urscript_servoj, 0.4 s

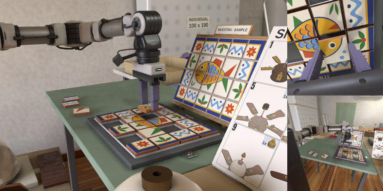R joints -7 88 86 96 -88 -95 102, 645 -347 56, 0 0 -100, 18 98 0, 51. Torso joints 623. Base. Camera 181 -928 285, 59 77 -26, 79 -62 -4
servoj([-0.1249, 1.5298, 1.4927, 1.6748, -1.5367, -1.6564, 1.7752])
rq_move(137)
set_torso([0.623])
set_base([0.000, 0.000, 0.0000])

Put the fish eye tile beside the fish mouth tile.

servoj([-0.1272, 1.5104, 1.5083, 1.6783, -1.5159, -1.6431, 1.7726])
rq_move(150)
